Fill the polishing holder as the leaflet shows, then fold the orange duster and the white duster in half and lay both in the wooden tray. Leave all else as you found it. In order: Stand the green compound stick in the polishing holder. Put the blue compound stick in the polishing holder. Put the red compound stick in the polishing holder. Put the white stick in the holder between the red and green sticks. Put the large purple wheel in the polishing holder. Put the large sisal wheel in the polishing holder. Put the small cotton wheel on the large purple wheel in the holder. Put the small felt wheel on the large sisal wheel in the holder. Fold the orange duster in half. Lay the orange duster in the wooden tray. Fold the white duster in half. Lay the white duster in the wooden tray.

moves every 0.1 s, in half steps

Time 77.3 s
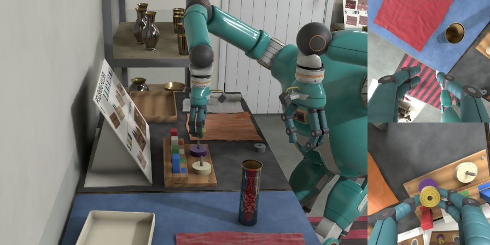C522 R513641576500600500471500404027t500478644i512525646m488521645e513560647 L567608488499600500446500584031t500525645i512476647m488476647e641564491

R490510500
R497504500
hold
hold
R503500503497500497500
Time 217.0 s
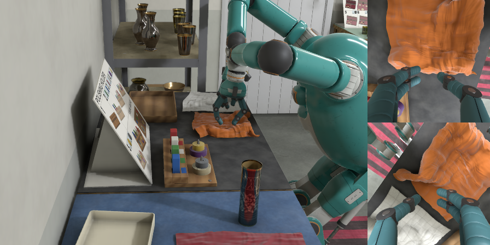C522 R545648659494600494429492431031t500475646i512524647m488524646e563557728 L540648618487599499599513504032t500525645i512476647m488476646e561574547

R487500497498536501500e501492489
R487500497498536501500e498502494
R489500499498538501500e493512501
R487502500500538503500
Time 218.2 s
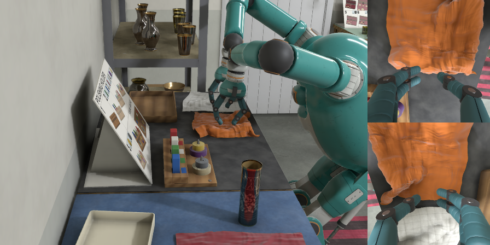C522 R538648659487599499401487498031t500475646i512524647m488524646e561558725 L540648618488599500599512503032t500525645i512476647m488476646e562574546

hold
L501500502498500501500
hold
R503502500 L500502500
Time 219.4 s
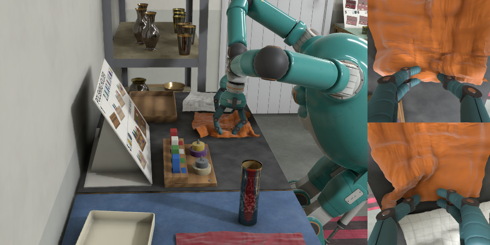C522 R544658663488599501401488506031t500475646i512524647m488524646e560559725 L540658618488599500599512500032t500525645i512476647m488476646e559578547

R500512500
R500504500
hold
Rt500499500
hold
R497502500 L497502500499500506500
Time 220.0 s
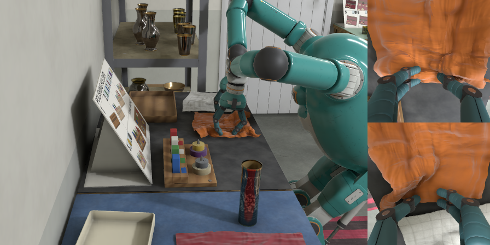C522 R544659663488599501401488506031t500475645i512524647m488524646e560560724 L540659618488599500599512500032t500525645i512476647m488476646e559579547

R493502501 L494502499500500510500
R484502500 L486502498499500508500
R476502502 L476502499499500506500
R471502503500500503500 L469504500e498494504
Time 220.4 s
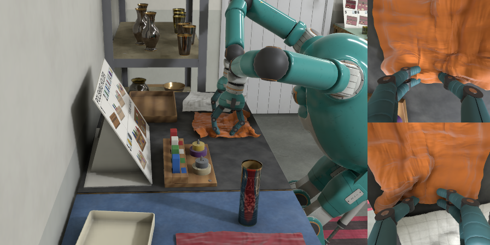C522 R540659663488599501401488506033t500474646i512524647m488524646e559561725 L538658618483599500599517500035t500528646i512476646m488476646e559579547

R468502502 L469504500500500503500t500496499i500503499m500502499e497498505
R468502502500500503500 L464504500t500490498i500506499m500506499e494506505
R468502502t500502500 L466504499t500485496i500510498m500510498e495504504
R471502503500500503500 L472504500i500509498
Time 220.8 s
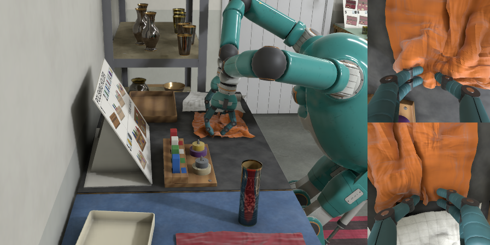C522 R534659664487599501401487506033t500473646i512524647m488524646e558562725 L531659618482598500598518500018t500518643i512483645m488483645e558579549

R477502503 L479500499502500499500t500494499i500505499
R486502501t500503500 L487500500t500499501i500502500m500502500
Lt500502502i500500501m500500501
R500504500501500502500 Li500499501
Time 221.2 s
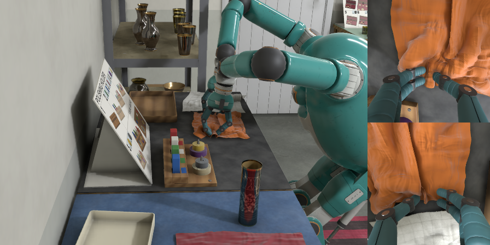C522 R532659664486599501401486506032t500474646i512524647m488524646e558563725 L528659618483599500599517500013t500515644i512486645m488486645e557579549

R500504500t500503499 Lt500502501
hold
L499498498t500502501i500499501m500499501
R498502501 L493492498499500498500t500504501i500497501m500497501
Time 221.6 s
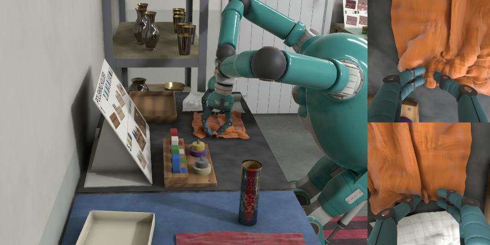C522 R532659664486599501401486506031t500475645i512524647m488524646e558563725 L528659618483599500599517500015t500517645i512485646m488485646e558579549

L489486496499500496500t500508501i500492501m500492501
L493484498501500494500t500510501i500489501m500489501
Rt500501500 L504488499
L513496500500500497500i500494500m500494500
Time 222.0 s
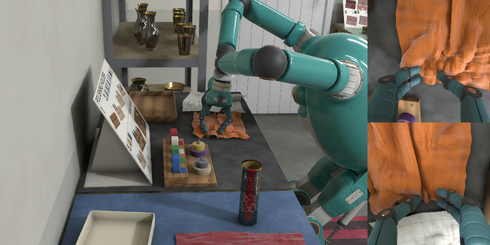C522 R532659664486599501401486506030t500476645i512524647m488524646e558563725 L528656618486599500599514500035t500527646i512475647m488475647e558578548

L517504502t500502500
L514510502499500496500
Rt500500501 L508514501
L503514500
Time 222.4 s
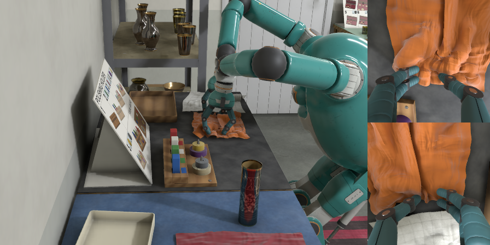C522 R532659664486599501401486506030t500476645i512524647m488524646e558563725 L531658618488599500599512500038t500528646i512473647m488473647e558579548

L500512500
hold
Rt500499500
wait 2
Rt500505500i500494500m500495500 L497504500t500495500i500505500m500505500
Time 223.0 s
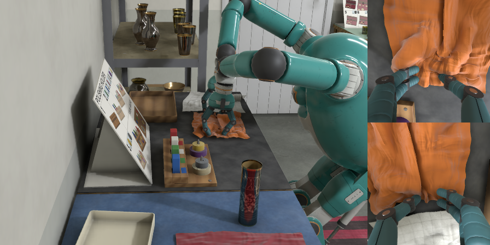C522 R532659664486599501401486506031t500476646i512524647m488524646e558563725 L531659618489599500599511500038t500528645i512473647m488473647e557580549

L494504499
Ri500494500 Li500505500m500505500
Rt500506500i500494500m500495500 L492506499t500500499i500505500m500505500
Rt500506500i500494500m500495500 L492506499t500501500i500505500m500505500
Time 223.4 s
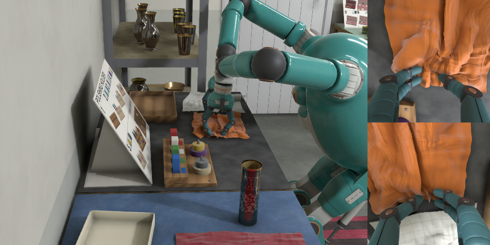C522 R532659664486599501401486506019t500481646i512516647m488518647e558563725 L530659618489599500599511500031t500528646i512479647m488479647e557580549

R497504500t500506500i500494500m500495500 L492506499i500505500m500505500
Rt500506500i500494500m500495500 L492506499t500499500i500505500m500505500
Rt500506499i500494499m500495500 L492506499t500499500i500505500m500505500
Rt500506499i500494499m500495500 L490506498t500499500i500505500m500505500
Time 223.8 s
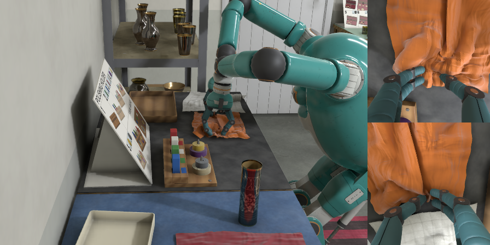C522 R532659664486599501401486506007t500487646i512510647m488512647e558563725 L529659618489599500599511500029t500530646i512485647m488485647e557580549

Rt500506500i500494500m500495500 L489506499t500499500i500505500m500505500
Rt500505500i500495500m500495500 Lt500499500i500505500m500505500
Rt500506500i500494500m500495500 L492508499t500499500i500505500m500505500
Rt500507499i500493499m500495500 Li500505500m500506500
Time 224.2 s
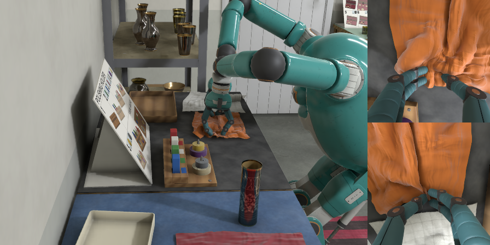C522 R532659664486599501401486506000t500490647i512507648m488507647e558563725 L528659618489599500599511500027t500534646i512491647m488490647e557580549

Rt500503499m500494500 Lt500499500i500505500m500506500
Ri500497499m500494500 Li500505500m500506500
R499504498t500509496i500493497m500496498 Li500506500m500506500
Rt500519491i500486493m500489494 Lt500499500i500506500m500506500
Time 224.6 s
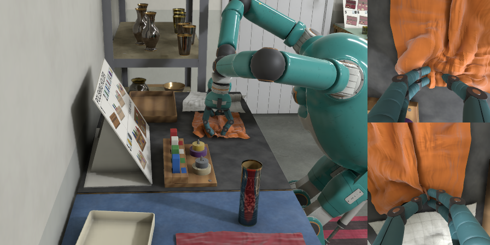C522 R532659664486599501401486506000t500490647i512505648m488504647e558563725 L528659618489599500599511500021t500535646i512496647m488497647e557580549

Rt500527485i500479489m500483490 Lt500493499i500504498m500504498
Rt500529483i500478488m500481489 Lt500482496i500510494m500511494
Ri500478488 Lt500472491i500516490m500516490
Rm500488493 Lt500473491i500515491m500516491
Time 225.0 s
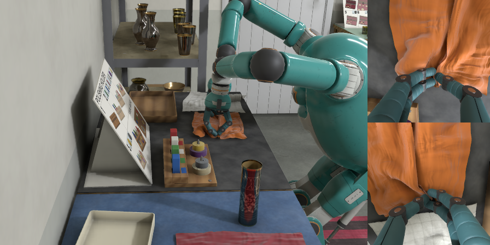C522 R532659664486599501401486506000t500493646i512506647m488497644e558563725 L528660618489599500599511500000t500519642i512507641m488507642e557580549

Lt500482493i500512494
hold
Li500509496m500511494
L499500498
Lt500484493i500509495
hold
Lt500483493
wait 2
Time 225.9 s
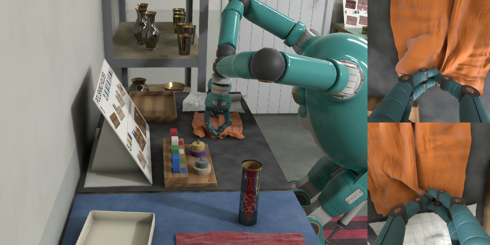C522 R532659664486599501401486506000t500493646i512506647m488498644e558563725 L528659618488599500599512500000t500518643i512509642m488508643e557580549

R498488501 L503488500
R497474500 L503474500
R496466498 L506466501
R497466500 L507466502m500508495e509478498
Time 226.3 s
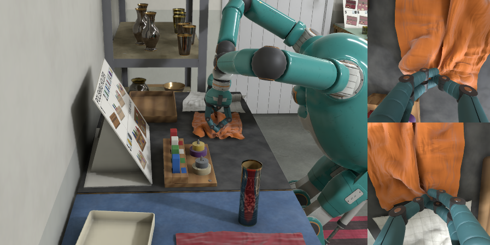C522 R531655664486599501401486506000t500493646i512506648m488498644e559562726 L528655618488599500599512500000t500513641i512511641m488510641e558578548

R496468501 L506468501
R497472500 L506472501t500504504i500489506m500490505
R497484500 L503484500i500485506m500486505
Lt500503503
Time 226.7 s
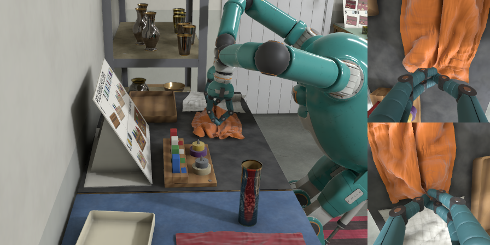C522 R531649664486599501401486506000t500493646i512506648m488498644e561559727 L530649618488599500599512500000t500514644i512505644m488505644e560575548

Lt500499502
Lt500497501
Lt500496500
Lt500495500
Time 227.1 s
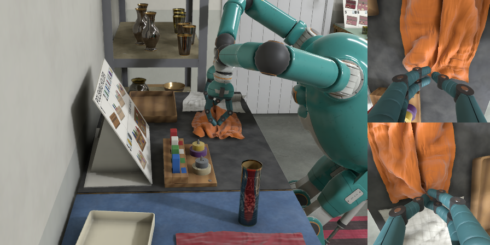C522 R530649664486599501401486506000t500493646i512506648m488498644e561559727 L529649618488599500599512500000t500513646i512496647m488496646e559575548

Lt500495500
Lt500495500
Lt500495500
Lt500493497i500506498m500506498
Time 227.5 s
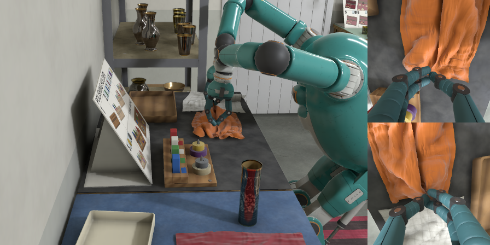C522 R530649664486599501401486506000t500493646i512506648m488498644e561559727 L529649618488599500599512500000t500508646i512496647m488496646e559575548

Lt500485492i500513494m500513494
Lt500480488i500517491m500516491
Lt500487493i500511495m500510495
Lt500493496i500505497m500505497
Lt500499500i500500499m500501500
Lt500502500i500499500m500499500
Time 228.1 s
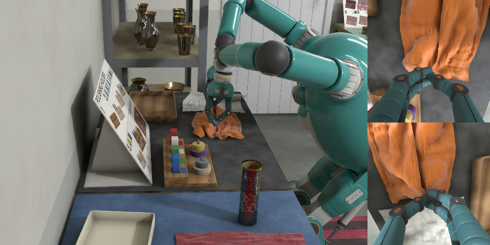C522 R530649664486599501401486506000t500493646i512506648m488498644e561559727 L529649618488599500599512500000t500505644i512498646m488498646e559575548

Li500499500m500499500
hold
hold
hold
hold
Lt500499500i500501500
hold
Lm500501500
Lt500499500
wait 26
Lt500504501i500496501m500495501
Lt500514501i500485501m500484501
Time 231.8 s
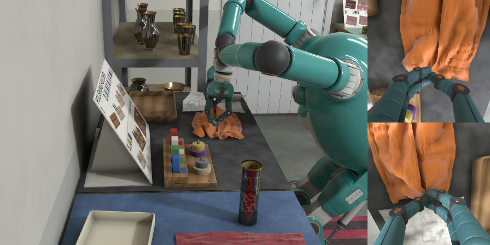C522 R530649664486599501401486506000t500493646i512506648m488498644e561559727 L529649618488599500599512500000t500508645i512496646m488496646e559575548

Lt500521501i500482500m500481500
Lt500518500i500479500m500479500
Lt500511500m500486500
hold
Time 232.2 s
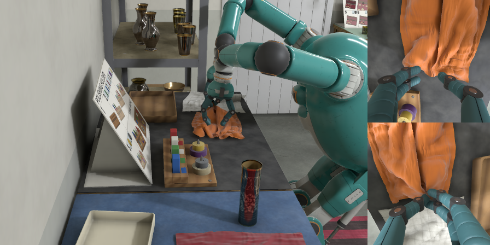C522 R530649664486599501401486506000t500493646i512506648m488498644e561559727 L529649618488599500599512500036t500528645i512475647m488474646e559575548

hold
L500502500
L503512497501502494500
L509524495500506487500
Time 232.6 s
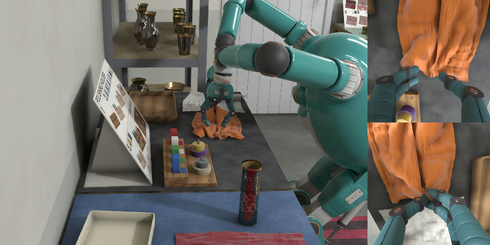C522 R530649664486599501401486506000t500493646i512506648m488498644e561559727 L530651618491600500600509499039t500528646i512473647m488473646e559576548

L509530495500506487500
L509530495498506488500
L506528498499504493500
L503524500500502497500
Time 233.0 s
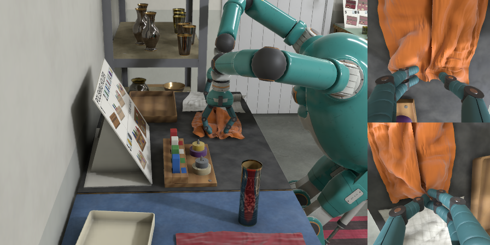C522 R530649664486599501401486506000t500493646i512506648m488498644e561559727 L532657617498600500600502495039t500528646i512473647m488472646e558579548

L500520500
L500516500
L500510500
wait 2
R500500500 Lt500496500i500505500m500505500
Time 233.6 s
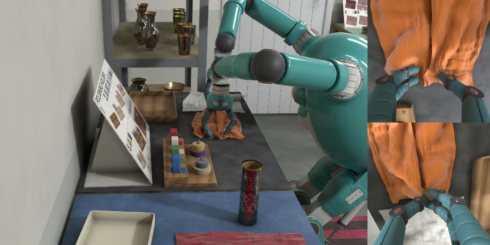C522 R530649664486599501401486506000t500493646i512506648m488498644e561559727 L532660617498600500600502495038t500528645i512473647m488472646e557581549

hold
L500504500500500500500t500495500i500505500
Lt500495500i500505500m500505500
Lt500499500i500505500m500505500
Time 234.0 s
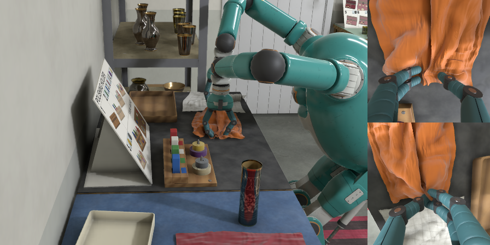C522 R531649664486599501401486506000t500493646i512506648m488498644e561559727 L532660617499600500600501495032t500526646i512478647m488477646e557581549

Li500505500m500505500
Li500505500m500505500
L499504498i500505500m500505500
Lt500499500i500505500m500505500
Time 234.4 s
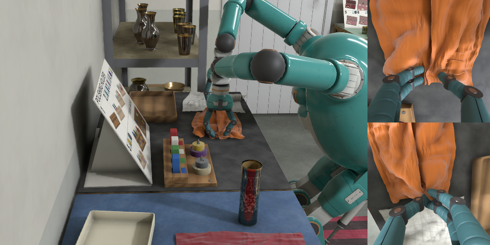C522 R531649664486599501401486506000t500493646i512506648m488498644e561559727 L532660617499600500600501495027t500527646i512483647m488483647e557581549

Li500506500m500505500
Li500506500m500505500
Li500506500m500505500
Li500507499m500505500
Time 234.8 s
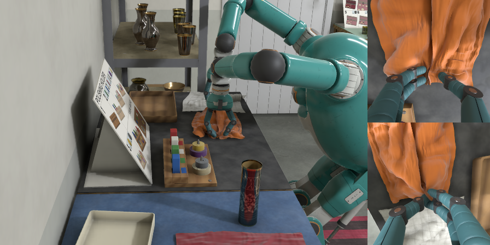C522 R531649664486599501401486506000t500493646i512506648m488498644e561559727 L532659617498600500600502495023t500528646i512487648m488488647e557581548

Li500503499m500505500
Li500502499m500505500
Lm500506500
Lm500506500
Li500501500m500502499
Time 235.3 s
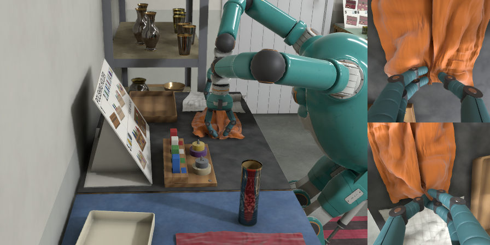C522 R531649664486599501401486506000t500493646i512506648m488498644e561559727 L532659617498600500600502495018t500527646i512490647m488493648e557581548

Lt500490497i500507497m500508496
Lt500480493i500515494m500515492
Lt500474489i500519491m500519490
Lt500480491m500515492
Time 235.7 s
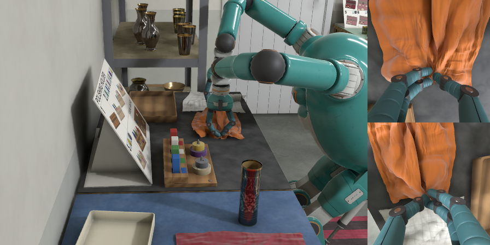C522 R531649664486599501401486506000t500493646i512506648m488498644e561559727 L532660617498600500600502495000t500514642i512500643m488501643e557581548

Lt500484493i500512494m500514493
Li500511495
Lm500515493
Lt500484493
Li500511494m500515492
Lt500483492m500515492
Li500512494
hold
Lm500516492
Lt500482492
hold
Lm500516491
Lt500481491i500512493
Li500513493
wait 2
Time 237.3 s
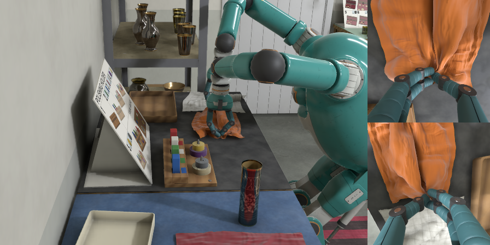C522 R531649664486599501401486506000t500493646i512506648m488498644e561559727 L532660617498600500600502495000t500514643i512502644m488502645e557581548

L500496500
L500488500
L500480500
L500474500500500503500e507482499
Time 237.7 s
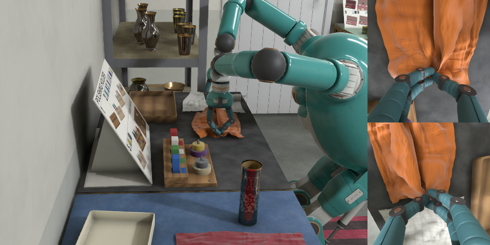C522 R530649664486599501401486506000t500493646i512506648m488498644e561559727 L532657617498600500600502495000t500514643i512503643m488502645e558580548

Re502494496 L498470501499500506500e512478498
L497470503501500507500
L496472501
L497476500501500504500
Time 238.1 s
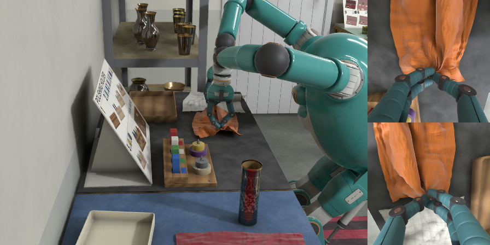C522 R531649664486599501401486506000t500493646i512506648m488498644e561559726 L531650617494600500600506495000t500514643i512503643m488502645e559576548

L498484501
hold
L500500500
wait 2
R496480501500498500500 L497480500
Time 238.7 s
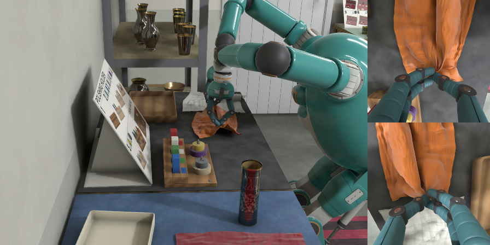C522 R530649664486599501401486506000t500493646i512506648m488498644e561559726 L531649617493600500600507495000t500514643i512503643m488502645e560576547

R491458502499496498500 L494458502500496503500
R488442502500494497500 L491442505500494503500
R487436503500494497500 L489436506500494503500
R484432503500494497500 L488434504500496503500e511468507
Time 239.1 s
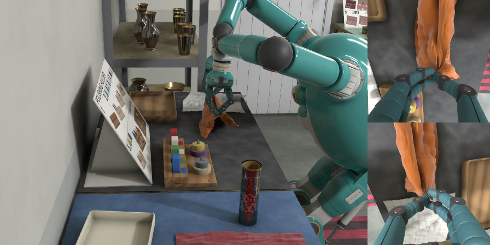C522 R528638664487599500401487503000t500493646i512506648m488498644e563556729 L529638618491600500600509499000t500514643i512503643m488502645e561572548

R486434501500494497500 L491434505500496503500
R488446502500494497500e501502507 L493444503500496503500
R491460502500496497500 L494460502500496500500
R493480501 L496480501500498500500
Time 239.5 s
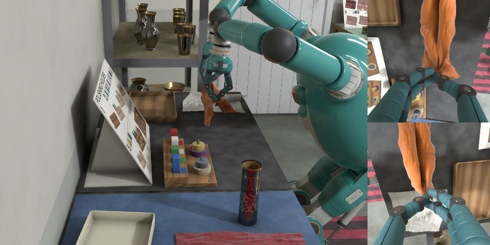C522 R526626665490599500401490499000t500493646i512506648m488498644e564556731 L527626618490599500599510501000t500514643i512503643m488502645e563566549

hold
R502500499
hold
hold
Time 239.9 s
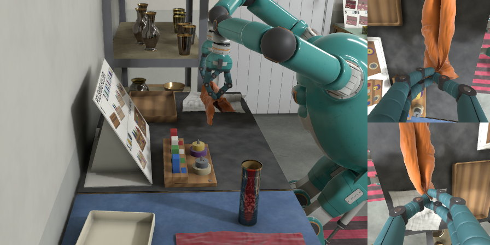C522 R526625664490599500401490498000t500493646i512506648m488498644e564555730 L527625618490599500599510502000t500514643i512503643m488502645e563566549

hold
L500500500
hold
hold
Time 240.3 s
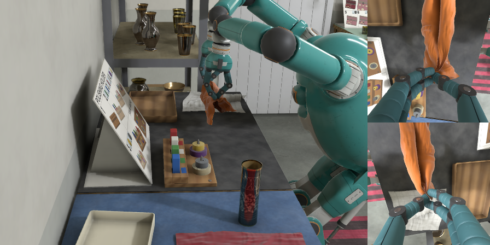C522 R525625664490599500401490498000t500493646i512506648m488498644e564555730 L527625618490599500599510502000t500514643i512503643m488502645e563566549

hold
hold
hold
hold
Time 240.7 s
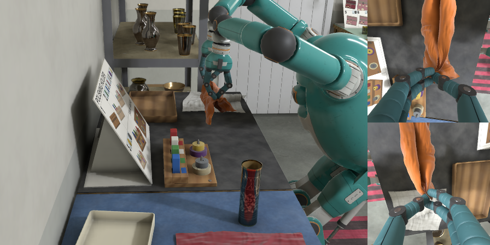C522 R525625664490599500401490498000t500493646i512506648m488498644e564555730 L527625618490599500599510502000t500514643i512503643m488502645e563566549

hold
hold
hold
hold
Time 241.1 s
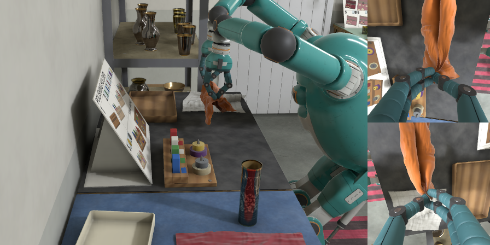C522 R525625664490599500401490498000t500493646i512506648m488498644e564555730 L527625618490599500599510502000t500514643i512503643m488502645e563566549

hold
hold
hold
hold
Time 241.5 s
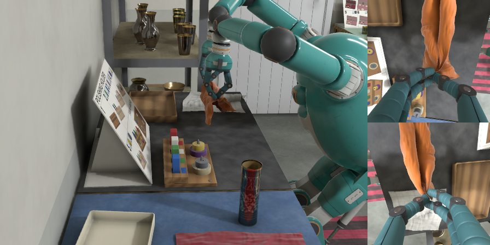C522 R525625664490599500401490498000t500493646i512506648m488498644e564555730 L527625618490599500599510502000t500514643i512503643m488502645e563566549

hold
hold
hold
hold
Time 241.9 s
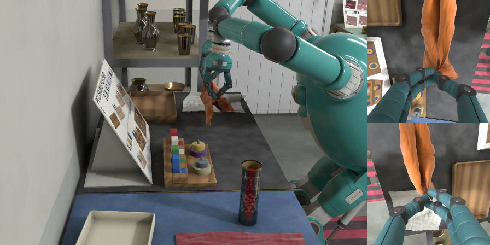C522 R525625664490599500401490498000t500493646i512506648m488498644e564555730 L527625618490599500599510502000t500514643i512503643m488502645e563566549

hold
R483498517504500505500 L485498517504500505500
R466496535505500509500 L466496535505500509500
R450496553507500512500 L450496553507500515500
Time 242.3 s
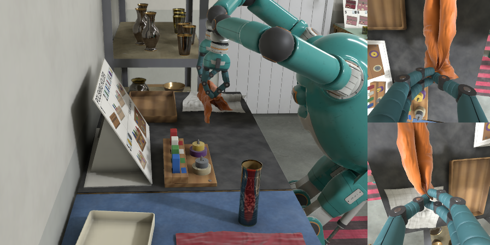C522 R522625668486599502401486498000t500493646i512506648m488498644e565556732 L524625622486599502599514502000t500514643i512503643m488502645e561566552

R439496565511500517500 L439496565509500518500
R433494570511500520500 L434494568512500518500
R433492570511500520500e509502521 L434494568512500518500e475500551
R431492571512498518500e508502519 L433494570511498520500
